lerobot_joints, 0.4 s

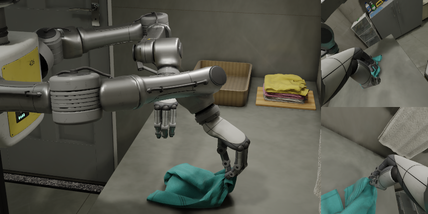R joints 94 46 -85 77 -112 71 -106, 753 -128 104, 0 1 -100, 95 -30 0, 0, tips 17 43 134, 26 55 136, 4 54 136, -11 52 131. L joints 83 54 -68 123 91 -54 9, 541 7 133, 0 0 -100, -19 98 0, 26, tips 15 -30 134, 24 -72 135, 6 -72 135, -11 -73 131. Torso joints 547. Base. Camera 810 -1219 726, -20 90 -38, 98 22 0
{"right_j1.pos": 94.4, "right_j2.pos": 45.9, "right_j3.pos": -84.9, "right_j4.pos": 77.0, "right_j5.pos": -112.2, "right_j6.pos": 71.3, "right_j7.pos": -106.0, "right_grip.pos": 0, "right_thumb_x.pos": 17.3, "right_thumb_y.pos": 43.4, "right_thumb_z.pos": 134.5, "right_index_x.pos": 26.5, "right_index_y.pos": 55.4, "right_index_z.pos": 136.1, "right_middle_x.pos": 4.2, "right_middle_y.pos": 53.8, "right_middle_z.pos": 135.7, "right_ring_x.pos": -11.0, "right_ring_y.pos": 51.7, "right_ring_z.pos": 131.5, "left_j1.pos": 82.9, "left_j2.pos": 54.1, "left_j3.pos": -68.3, "left_j4.pos": 123.4, "left_j5.pos": 90.5, "left_j6.pos": -53.7, "left_j7.pos": 8.7, "left_grip.pos": 25, "left_thumb_x.pos": 15.2, "left_thumb_y.pos": -29.9, "left_thumb_z.pos": 134.0, "left_index_x.pos": 24.5, "left_index_y.pos": -71.7, "left_index_z.pos": 135.4, "left_middle_x.pos": 6.5, "left_middle_y.pos": -71.6, "left_middle_z.pos": 135.4, "left_ring_x.pos": -11.5, "left_ring_y.pos": -72.8, "left_ring_z.pos": 130.8, "t1.pos": 546.8, "forward.pos": 0.0, "left.pos": 0.0, "turn_left.pos": 0.0}

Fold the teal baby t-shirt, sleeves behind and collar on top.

{"right_j1.pos": 96.2, "right_j2.pos": 42.1, "right_j3.pos": -85.9, "right_j4.pos": 71.1, "right_j5.pos": -112.1, "right_j6.pos": 79.2, "right_j7.pos": -96.7, "right_grip.pos": 0, "right_thumb_x.pos": 21.7, "right_thumb_y.pos": 76.5, "right_thumb_z.pos": 118.2, "right_index_x.pos": 19.6, "right_index_y.pos": 33.9, "right_index_z.pos": 126.2, "right_middle_x.pos": 5.2, "right_middle_y.pos": 43.5, "right_middle_z.pos": 130.2, "right_ring_x.pos": -11.0, "right_ring_y.pos": 51.7, "right_ring_z.pos": 131.4, "left_j1.pos": 82.9, "left_j2.pos": 54.1, "left_j3.pos": -68.3, "left_j4.pos": 123.4, "left_j5.pos": 90.5, "left_j6.pos": -53.7, "left_j7.pos": 8.7, "left_grip.pos": 25, "left_thumb_x.pos": 15.3, "left_thumb_y.pos": -29.1, "left_thumb_z.pos": 134.5, "left_index_x.pos": 24.4, "left_index_y.pos": -71.7, "left_index_z.pos": 135.1, "left_middle_x.pos": 6.5, "left_middle_y.pos": -72.1, "left_middle_z.pos": 135.1, "left_ring_x.pos": -11.5, "left_ring_y.pos": -72.7, "left_ring_z.pos": 130.9, "t1.pos": 546.8, "forward.pos": 0.0, "left.pos": 0.2, "turn_left.pos": 0.0}
